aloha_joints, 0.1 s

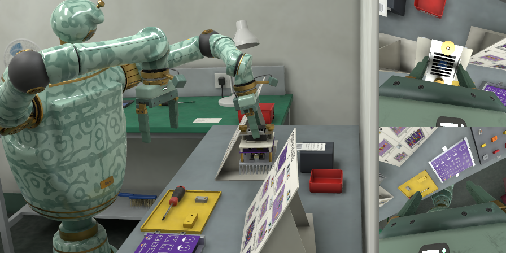R joints 128 29 -103 95 -98 110 -152, 465 -120 345, 0 0 -100, 0 -100 0, 110. L joints 117 53 -110 104 118 -96 100, 517 297 223, 18 8 -98, 36 -93 -1, 66. Torso joints 335. Base. Camera 1280 -1210 754, -53 80 -29, 84 53 -8
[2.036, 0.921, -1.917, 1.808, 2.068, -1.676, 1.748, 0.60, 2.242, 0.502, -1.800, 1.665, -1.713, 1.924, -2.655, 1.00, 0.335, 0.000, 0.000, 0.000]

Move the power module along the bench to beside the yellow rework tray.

[2.030, 0.940, -1.936, 1.944, 2.024, -1.655, 1.852, 0.50, 2.242, 0.503, -1.800, 1.668, -1.714, 1.923, -2.652, 1.00, 0.335, 0.000, 0.000, 0.000]
